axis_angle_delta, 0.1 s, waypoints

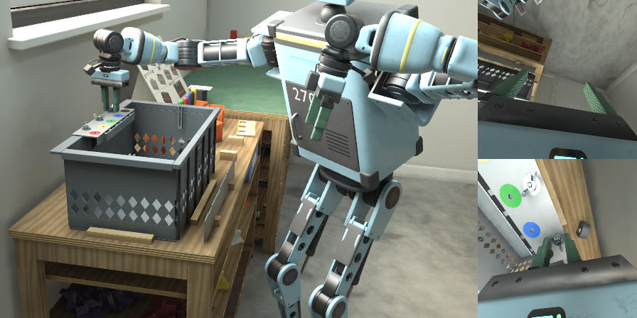R 510 -506 254, 0 0 -100, 57 -82 0, 26. L 367 249 383, 16 -13 -98, 62 78 0, 110. Base. Camera 1143 991 703, -57 -74 -36, -80 60 5

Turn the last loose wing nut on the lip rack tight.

right position: 0.1 0.0 0.1; rotation: 0.00 0.00 1.00 27.0; gripper: 4.4
left position: 0.0 0.0 0.0; rotation: 0.22 -0.48 0.85 0.4
base: -0.1 0.0 0.0
